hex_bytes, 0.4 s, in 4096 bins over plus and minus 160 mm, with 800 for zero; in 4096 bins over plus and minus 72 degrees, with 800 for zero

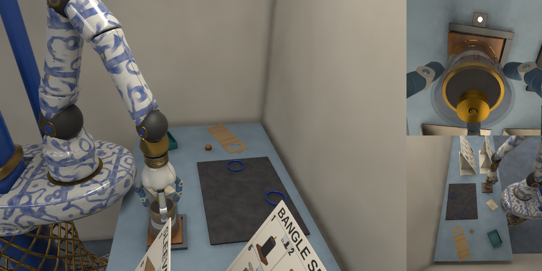R -121 566 598, 1 100 1, 96 0 -30, 79, tips 0 -48 146, 40 23 147, -43 24 147. Base. Camera 673, -1 50 87, 100 2 0

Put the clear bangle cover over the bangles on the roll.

7FD80382C80080080065280076780D89386581075F86C80F800800800
